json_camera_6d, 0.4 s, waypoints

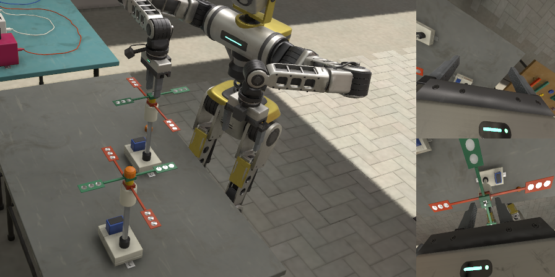R -173 -155 1613, -14 79 59, -53 -57 63, 42. L 95 -7 1484, -15 79 59, 72 49 -48, 110. Base. Camera 1177, 15 -79 -59
{"right": {"position": [-0.173, -0.155, 1.613], "rotation": [-0.836, 0.222, -0.501, -0.529, -0.567, 0.632], "gripper": 0.042}, "left": {"position": [0.095, -0.007, 1.484], "rotation": [0.674, -0.355, 0.648, 0.723, 0.495, -0.481], "gripper": 0.110}, "base": [0.000, 0.000, 0.000]}

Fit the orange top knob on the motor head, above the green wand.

{"right": {"position": [-0.162, -0.190, 1.629], "rotation": [-0.658, 0.369, -0.656, -0.739, -0.484, 0.469], "gripper": 0.054}, "left": {"position": [0.095, -0.007, 1.484], "rotation": [0.674, -0.355, 0.648, 0.723, 0.495, -0.481], "gripper": 0.110}, "base": [0.000, 0.000, 0.000]}
